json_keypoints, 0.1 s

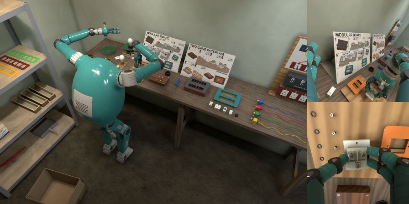R 474 -22 901, 1 0 -100, 99 14 1, 29, tips 0 -24 145, 12 22 146, -12 22 147. L 533 214 1164, 64 -76 -7, -70 -62 35, 126, tips 0 75 145, 12 -74 147, -12 -74 147. Base. Camera -862 -991 2171, 58 35 -73, 51 -86 0
{"right": {"points": [473.1, -22.1, 1021.2, 450.2, -25.2, 900.9, 498.8, -18.4, 901.5], "thumb": [0.0, -23.8, 145.0], "index": [11.5, 22.4, 145.9], "middle": [-11.5, 22.4, 146.9]}, "left": {"points": [455.4, 305.0, 1172.5, 481.6, 168.0, 1189.6, 583.6, 259.1, 1138.2], "thumb": [0.0, 74.9, 145.4], "index": [11.5, -73.7, 146.9], "middle": [-11.5, -73.7, 146.9]}, "base": [0.0, 0.0, 0.000]}

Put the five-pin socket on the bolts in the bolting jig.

{"right": {"points": [472.0, -57.3, 1022.2, 457.2, -63.1, 902.0, 489.2, -50.3, 902.4], "thumb": [0.0, -14.7, 142.6], "index": [11.5, 17.1, 144.6], "middle": [-11.5, 11.7, 143.8]}, "left": {"points": [455.5, 305.0, 1172.1, 481.8, 168.0, 1189.1, 583.8, 259.1, 1137.6], "thumb": [0.0, 75.1, 145.9], "index": [11.5, -73.6, 147.0], "middle": [-11.5, -73.6, 147.0]}}
